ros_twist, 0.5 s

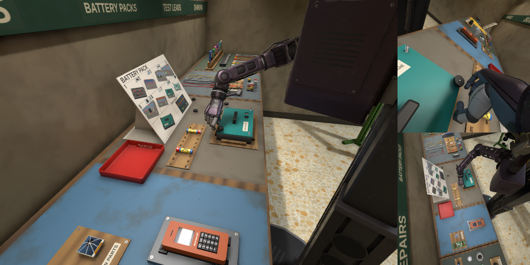R 397 -46 845, 0 0 -100, -33 94 0, 18, tips 14 19 90, 14 62 92, 5 36 62, -9 34 53, -18 33 49. Base. Camera -28 500 1266, 58 -60 -54, -73 -69 -1

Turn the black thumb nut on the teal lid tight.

twist: {linear: {x: -0.110, y: 0.045, z: -0.001}, angular: {x: 0.00, y: 0.00, z: 0.00}}
gripper: {position: 0.017}
thumb: {thumb_x: 0.000, thumb_y: 0.000, thumb_z: 0.000}
index: {index_x: 0.000, index_y: 0.000, index_z: 0.000}
middle: {middle_x: 0.000, middle_y: 0.000, middle_z: 0.000}
ring: {ring_x: 0.000, ring_y: 0.000, ring_z: 0.002}
little: {little_x: 0.000, little_y: 0.000, little_z: 0.000}
cmd_vel: {linear: {x: 0.000, y: 0.000}, angular: {z: 0.000}}
